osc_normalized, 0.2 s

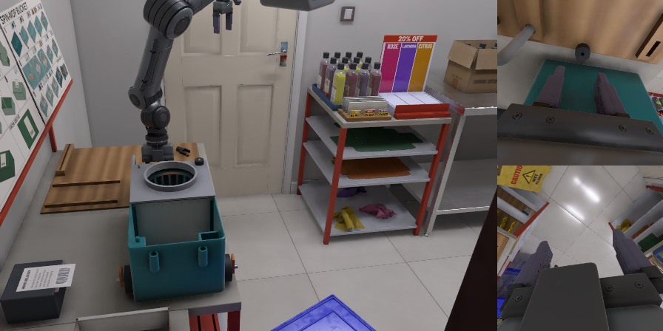R 502 -329 389, 0 0 -100, 0 -100 0, 94. L 199 529 88, -16 20 -97, -77 -64 0, 46. Base. Camera -586 1430 795, 41 -78 -48, -88 -48 4

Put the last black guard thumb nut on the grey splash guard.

[0.000, 0.000, 0.000, 0.000, 0.000, 0.000, -1.00, -0.001, 0.001, -0.038, 0.000, 0.000, 0.000, 0.02, 0.000, 0.000, 0.000]
